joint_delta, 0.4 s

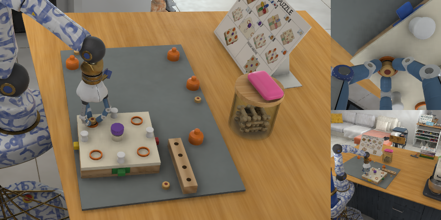R joints 18 -8 -22 126 -4 61 37, 278 -199 76, -1 -1 -100, 27 -96 1, 21, tips 0 -16 147, 17 10 147, -17 10 147. Torso joints 432. Base. Camera 13 -1401 1152, 30 71 -64, 94 -32 9

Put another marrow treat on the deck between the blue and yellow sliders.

R500497501499499503501517t500489500i509505500m492505500 B500500500
